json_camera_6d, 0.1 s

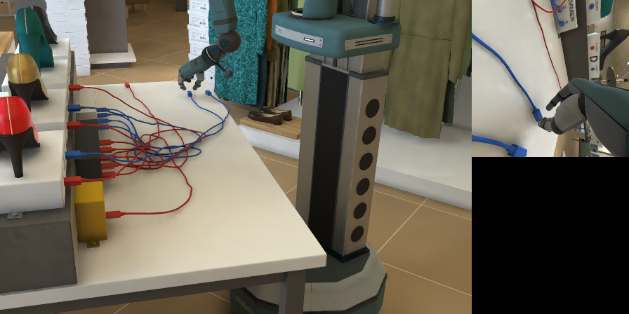R -158 -240 1986, -14 53 84, -97 7 -21, 11, tips 15 29 125, 15 65 125, 7 44 74. Base. Camera 628, 2 -91 -41
{"arm": {"position": [-0.158, -0.240, 1.986], "rotation": [0.172, 0.847, -0.503, -0.975, 0.074, -0.210], "gripper": 0.011, "thumb": [0.015, 0.029, 0.125], "index": [0.015, 0.065, 0.125], "middle": [0.007, 0.044, 0.074]}, "base": [0.000, 0.000, 0.000]}

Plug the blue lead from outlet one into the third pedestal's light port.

{"arm": {"position": [-0.158, -0.227, 1.992], "rotation": [0.163, 0.835, -0.526, -0.979, 0.070, -0.191], "gripper": 0.011, "thumb": [0.015, 0.029, 0.125], "index": [0.015, 0.065, 0.125], "middle": [0.007, 0.044, 0.075]}, "base": [0.000, 0.000, 0.000]}
